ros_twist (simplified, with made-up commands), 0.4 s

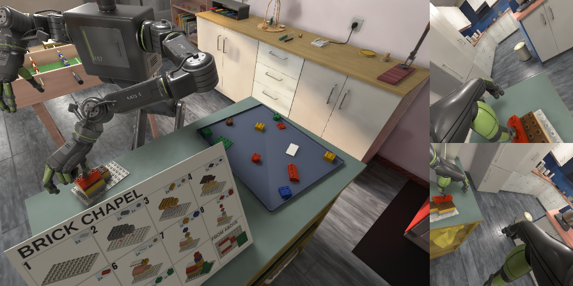R 379 -131 226, 0 0 -100, 100 0 0, 96, tips 15 -12 123, 21 106 124, 4 106 125, -13 107 122, -28 104 102. L 557 102 98, 18 -9 -98, -89 41 -20, 69, tips 15 -5 124, 24 -88 126, 7 -89 126, -10 -41 63, -22 -40 59. Base. Camera 859 588 626, -71 -16 -69, -22 98 1

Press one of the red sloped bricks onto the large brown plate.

right_twist: {linear: {x: -0.003, y: 0.000, z: 0.001}, angular: {x: 0.00, y: 0.00, z: 0.00}}
right_gripper: {position: 0.096}
right_thumb: {thumb_x: 0.000, thumb_y: 0.000, thumb_z: 0.000}
right_index: {index_x: 0.000, index_y: 0.000, index_z: 0.000}
right_middle: {middle_x: 0.000, middle_y: 0.000, middle_z: 0.000}
right_ring: {ring_x: 0.000, ring_y: 0.000, ring_z: 0.000}
right_little: {little_x: 0.000, little_y: 0.000, little_z: 0.000}
left_twist: {linear: {x: -0.002, y: 0.000, z: -0.051}, angular: {x: 0.00, y: 0.00, z: 0.00}}
left_gripper: {position: 0.069}
left_thumb: {thumb_x: 0.000, thumb_y: 0.000, thumb_z: 0.000}
left_index: {index_x: 0.000, index_y: 0.000, index_z: 0.000}
left_middle: {middle_x: 0.000, middle_y: 0.000, middle_z: 0.000}
left_ring: {ring_x: 0.000, ring_y: 0.000, ring_z: 0.003}
left_little: {little_x: 0.000, little_y: 0.000, little_z: 0.000}
cmd_vel: {linear: {x: 0.000, y: 0.000}, angular: {z: 0.000}}
